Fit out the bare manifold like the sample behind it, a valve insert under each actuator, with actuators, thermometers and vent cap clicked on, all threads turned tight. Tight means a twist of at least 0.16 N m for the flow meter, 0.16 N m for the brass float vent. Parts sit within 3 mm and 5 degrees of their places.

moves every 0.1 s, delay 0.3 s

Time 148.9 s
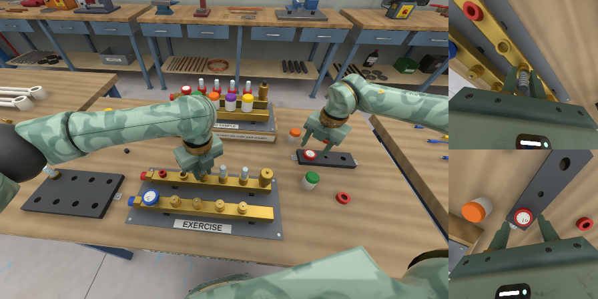C550 R575613347501600500570500428057e621544293 L483606319500600501593500536026e416551291 E486550

L503499499499562501500e505520496
L503499499499561500500
L503499499499561500500
L503499499499548500500
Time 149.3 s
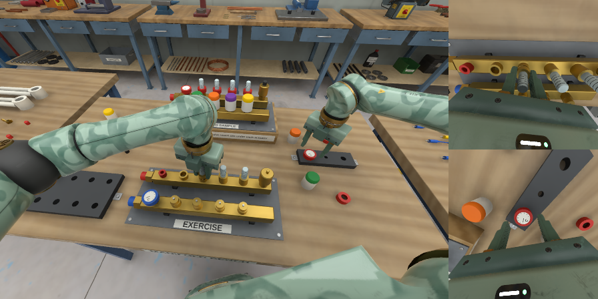C550 R575612347501600500570500428057e621544293 L483606318499600500587500450026e417559290 E486550

L503499499500525500500
hold
hold
L503499500500501499513
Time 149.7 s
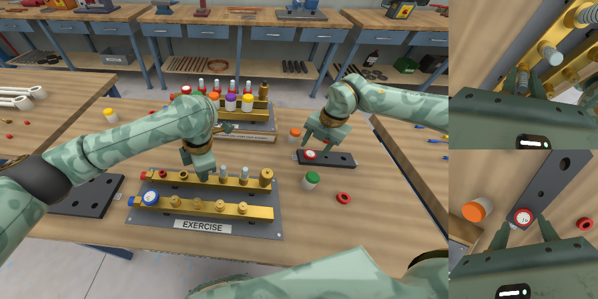C550 R575612347501600500570500428057e621544293 L483606318499600500534500406026e419563289 E486550

hold
hold
L501500499500500500500
L500500499500496500500
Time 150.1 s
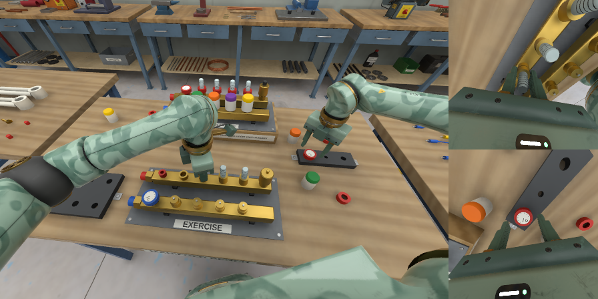C550 R575612347501600500570500428057e621544293 L483606318500600500528500404038e419564289 E486550

L500499499501476500500
L500499500501453500500
L499500500501442499500e496486504
L499500500501440499500
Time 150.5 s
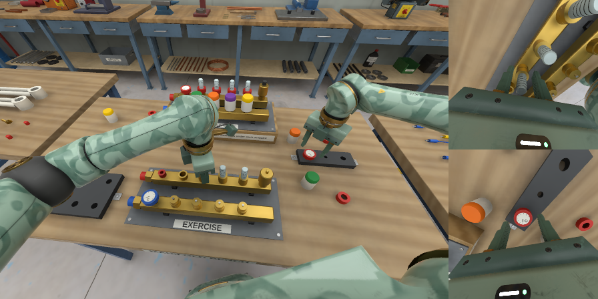C550 R575612347501600500570500428057e620544293 L484606318500600500533500406039e419562289 E486550

L499499499501440499500
L499499499501440499500
L500500499501440499500e497486502
L500499500501440499500
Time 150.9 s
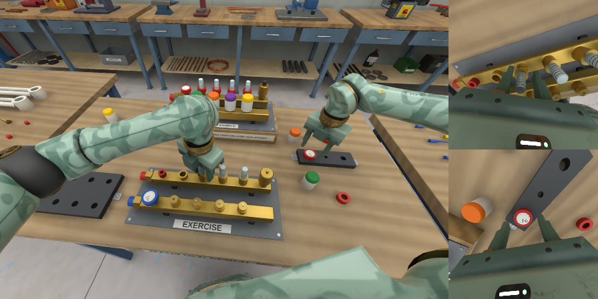C550 R575612347501600500570500428057e621544293 L484606318500600500592500462039e417555291 E486550

L500499500501440499500
L499500499501441499500
L499500499500441499500
L499499500500440499500
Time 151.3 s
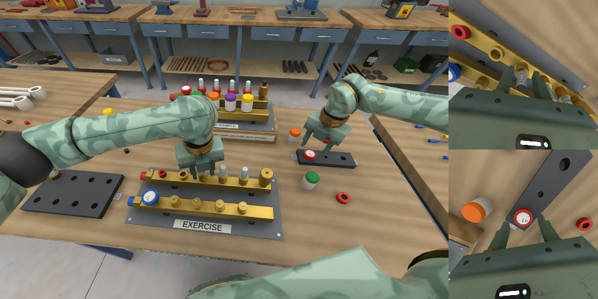C550 R575612347501600500570500428057e620544293 L484606318500600501588500547039e416548292 E486550

L500499500501440500500
L500499499501440500500e503485502
L500499499501440499500
L499500499501440499500
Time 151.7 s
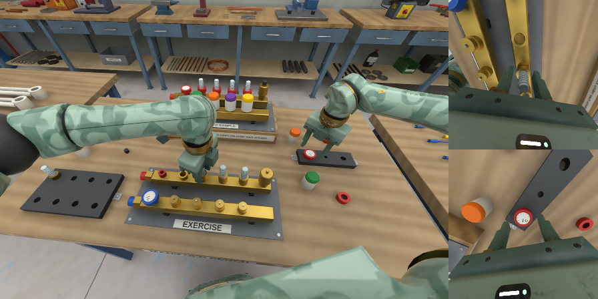C550 R575612347501600500570500428057e620544293 L483606318500600500520500598039e416540293 E486550

L500500500501440499500
L500499500501440499500
L500499499501440499500
L500499499501441499500
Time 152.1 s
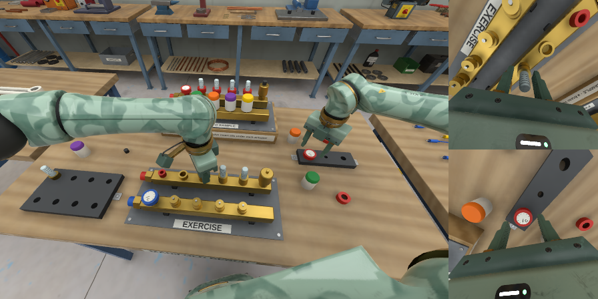C550 R575612347501600500570500428057e621544293 L483606318500600500437499577039e418534293 E486550

L499499499501440499500
L499499500501444499478
L500499500500465500500
L500499500500487500500
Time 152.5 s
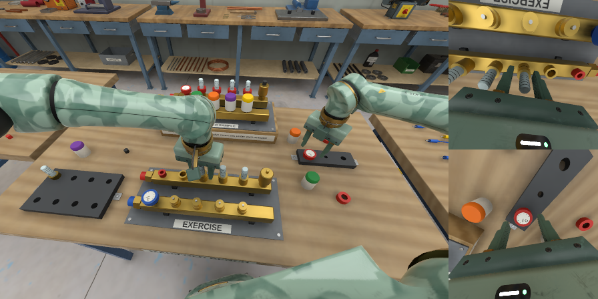C550 R575612347501600500570500428057e620544293 L484606318500600501400500500039e420525293 E486550

hold
L500500500500504500500
L501500500499525500500
L501500499499548500500
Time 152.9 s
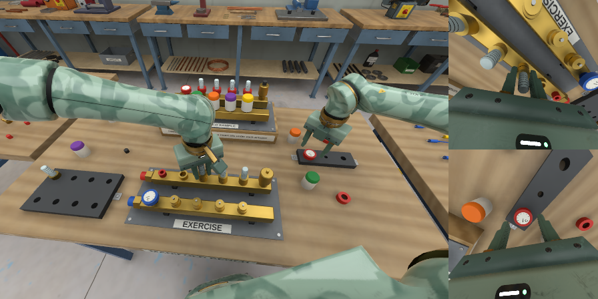C550 R575612347501600500570500428057e620544293 L483606318500600500409500458026e421522293 E486550

L501500499499559501500
L501500499499561501500
L501500499499561501500
L501500500499561501500
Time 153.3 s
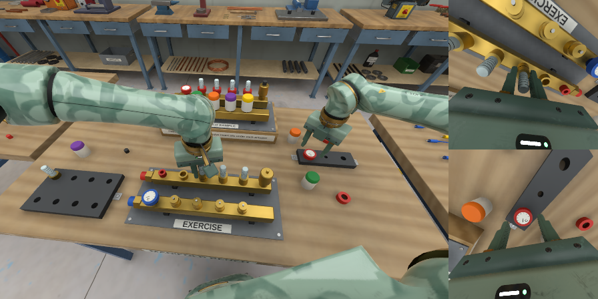C550 R575612347501600500570500428057e621544293 L483606318500600501400500503026e419528293 E486550

L502500499499561501500
L502500499499562501500
L502500499499561501500
L502500499499561501500e500521499
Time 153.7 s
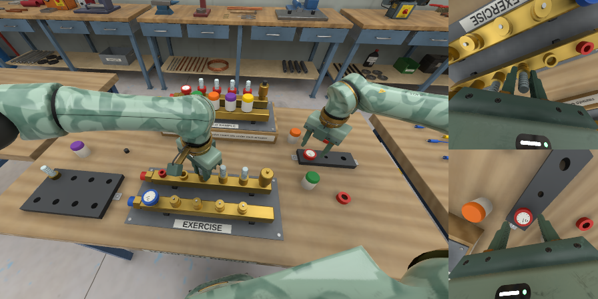C550 R575612347501600500570500428057e621544293 L483606318500600500431500572026e417534293 E486550

L502500499499561500500
L503500499498561500500
L503499499498562500500
L503499499498562501500
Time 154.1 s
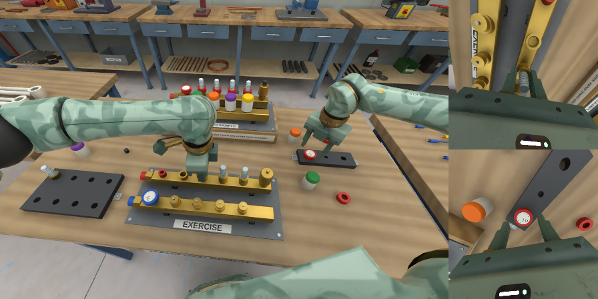C550 R575612347501600500570500428057e621544293 L483606318499600501523499597026e416543292 E486550

L503499499499561501500
L503499499499561501500e503520497
L503499499498561501500
L503499499498561501500
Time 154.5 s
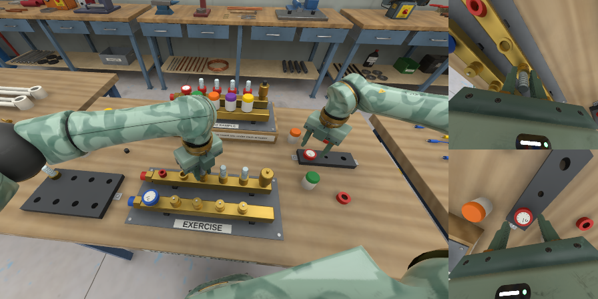C550 R575612347501600500570500428057e621544293 L483606318499600501590500543026e416550291 E486550

L503499499499562501500
L503499499499561500500
L503499499499561500500
L503499499499558500500e507519495
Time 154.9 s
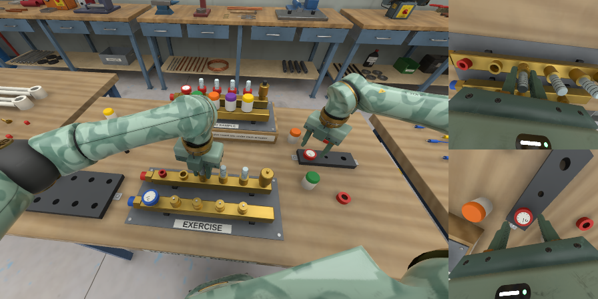C550 R575612347501600500570500428057e621544293 L483606318500600500591500457026e417558290 E486550

L503499499500537500500
hold
L503499499500503499500
hold
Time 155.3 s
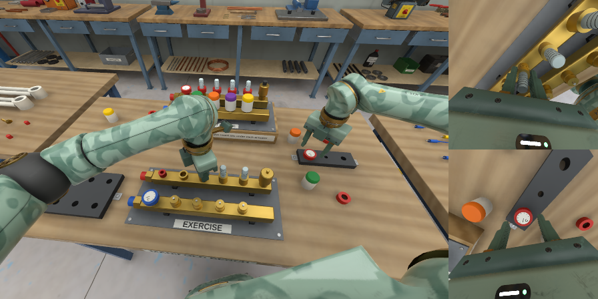C550 R575612347501600500570500428057e621544293 L483606318499600500536500407026e419563289 E486550

hold
L503499499500500500513
hold
hold
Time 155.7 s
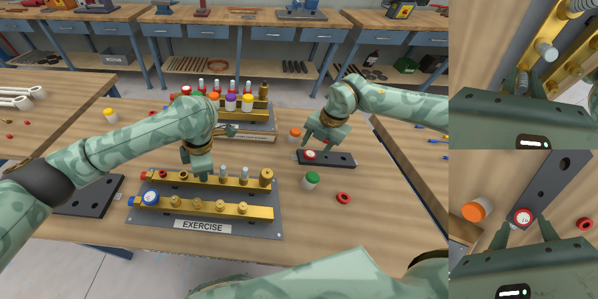C550 R575612347501600500570500428057e621544293 L483606318499600500525500403026e419564288 E486550

hold
L500500500500496499500
L500500500500476499500
L500499499501454499500
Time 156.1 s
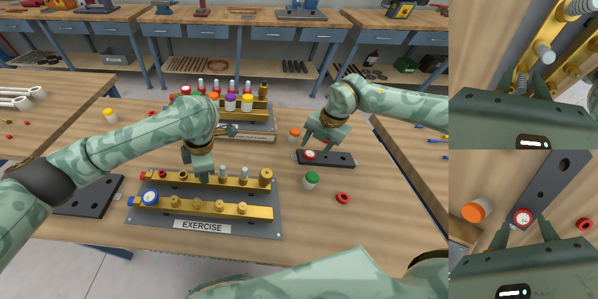C550 R575613347500600500570500428057e620544293 L483606318499600500525500403039e419564288 E486550

L499499500501442499500
L499499500501439499500e496484504
L499500500501439500500
L500500499501440499500
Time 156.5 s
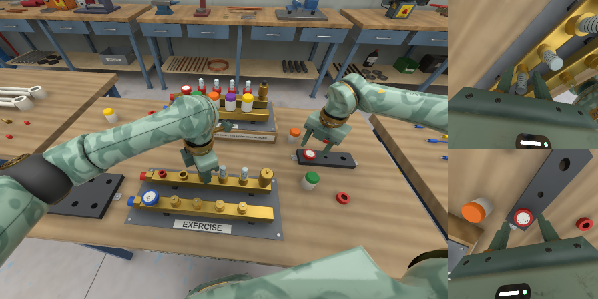C550 R575612347500600500570500428057e620544293 L484606318500600500565500424039e417559290 E486550

L500499499501440499500
L499499499501440499500
L499499500501440499500e499485503
L500499500501440499500
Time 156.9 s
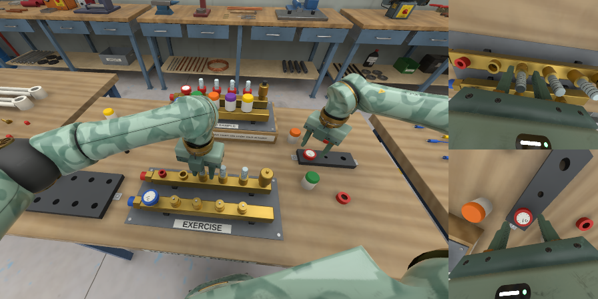C550 R575612347501600500570500428057e620544293 L483606318500600500600500503039e416552291 E486550

L500500499500440499500
L500499499500440499500
L500499499501439500500
L500499500501439500500
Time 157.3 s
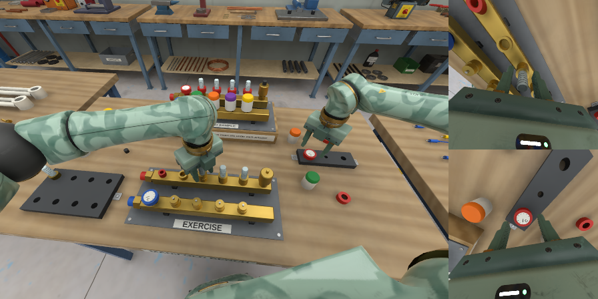C550 R575612347501600500570500428057e621544292 L483606318500600501561499579039e416545292 E486550

L499500500501440499500e502486501
L499500499501440499500
L499499499501440499500
L500499499501440499500
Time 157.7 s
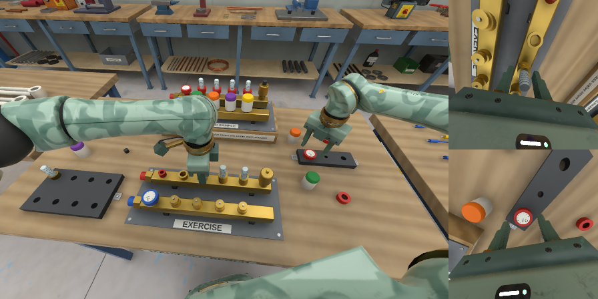C550 R575612347501600500570500428057e620544293 L484606318500600500477499597039e417537293 E486550

L500499500501440499500
L500499500501440499500
L499499500501439499500
L499499499500443500478
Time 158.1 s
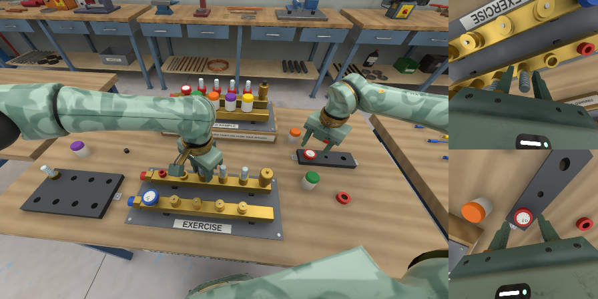C550 R575612347501600500570500428057e620544293 L483606318500600501410500543039e418530293 E486550

L500499499500465500500
L501500499500487500500
hold
L500500499500504500500
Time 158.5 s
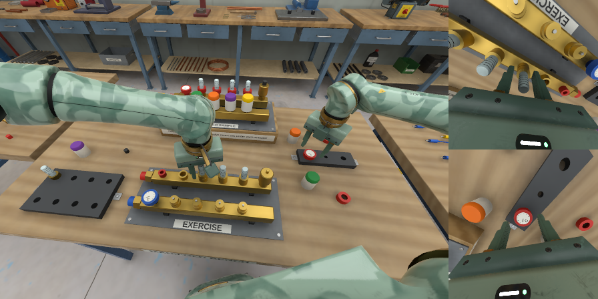C550 R575612347501600500570500428057e620544293 L483606318499600500407499463026e421523293 E486550

L501500499500525500500
L501500499499548500500
L501500499499559500500
L501500499499561501500
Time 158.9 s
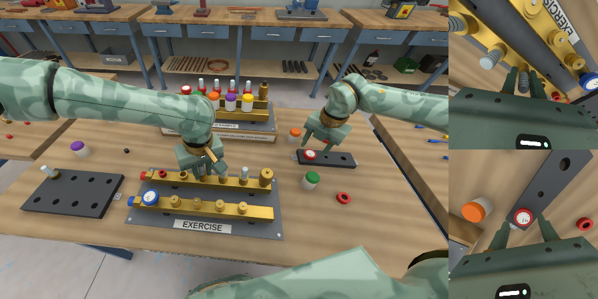C550 R575612347501600500570500428057e620544293 L483606318499600500407500464026e421524293 E486550

L501500499499561501500
L501500499499561501500
L502500499499561501500
L502500499499562501500
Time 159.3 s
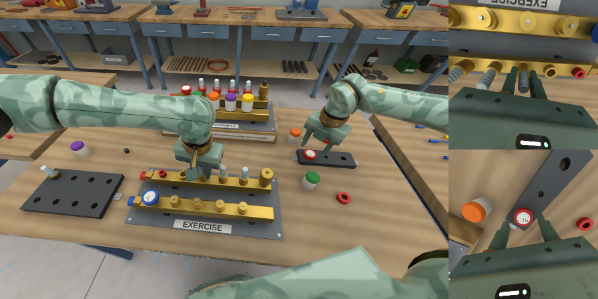C550 R575612347501600500570500428057e621544292 L483606318500600501411500545026e418532293 E486550

L502500499499562501500e499522499
L502500499499562501500
L502499499498561500500
L502499499498561500500
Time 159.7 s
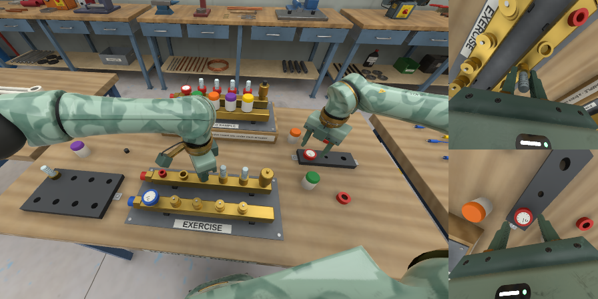C550 R575612347501600500570500428057e621544293 L483606318500600501479499598026e416540293 E486550

L503499499499561501500
L503499499499561501500
L503499499498562501500
L503499499498562501500e503520497
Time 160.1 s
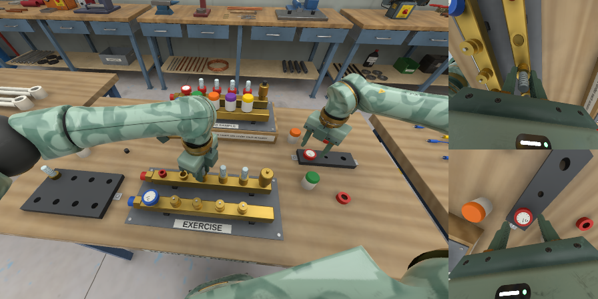C550 R575612347501600500570500428057e621544293 L483606318500600501562500578026e416547292 E486550

L503499499499561501500
L503499499499561501500
L503499499499562501500
L503499499499562501500
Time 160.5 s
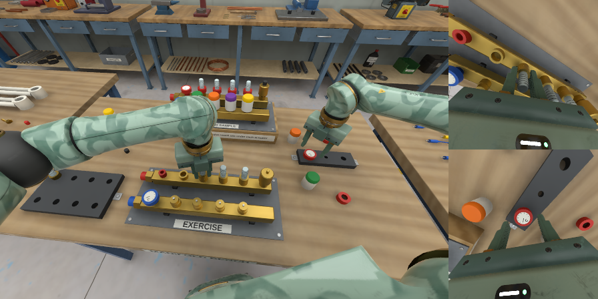C550 R575612347501600500570500428057e621544293 L483606318500600500600500501026e416555291 E486550

L503499499499561501500e507519496
L503499499499557501500
L503499499499538500500
hold
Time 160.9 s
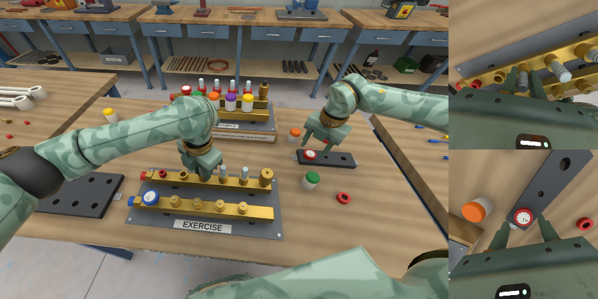C550 R575612347501600500570500428057e621544293 L483607318500600500564501423026e418561289 E486550

L502499499
hold
R500501499
R500508499500500501500
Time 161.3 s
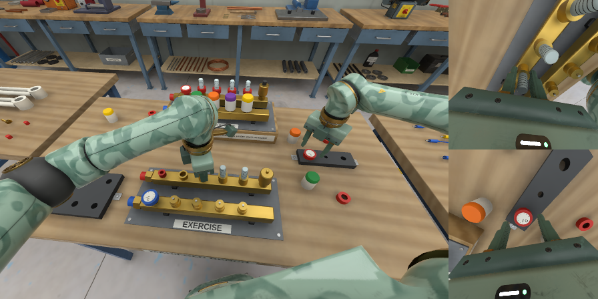C550 R575612347501600500570500428057e621544293 L483607318500600500526500403026e419564288 E486550

R500515499
R500516499
R500513499
R500507500
